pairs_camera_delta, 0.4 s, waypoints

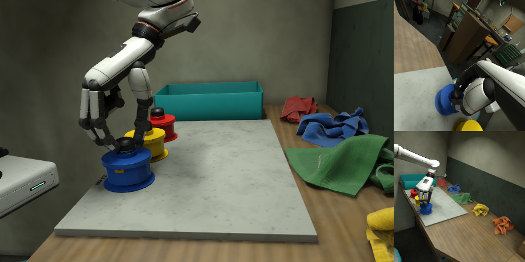R -143 14 602, 6 95 29, -86 20 -47, 31, tips 21 38 177, 34 90 178, 9 91 178, -15 61 79, -31 60 72. Base. Camera 1095, -5 -95 -30

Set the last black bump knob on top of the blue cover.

position x=-1 y=+1 z=+1 rotation rx=+3.5 ry=+48.3 rz=+15.8 grip=-15 thumb thumb_x=+1 thumb_y=+15 thumb_z=-3 index index_x=-2 index_y=-9 index_z=-2 middle middle_x=+0 middle_y=-10 middle_z=-4 ring ring_x=+0 ring_y=+0 ring_z=+0 little little_x=+1 little_y=+0 little_z=+0 | base forward=+0 left=+0 turn_left=+0.0
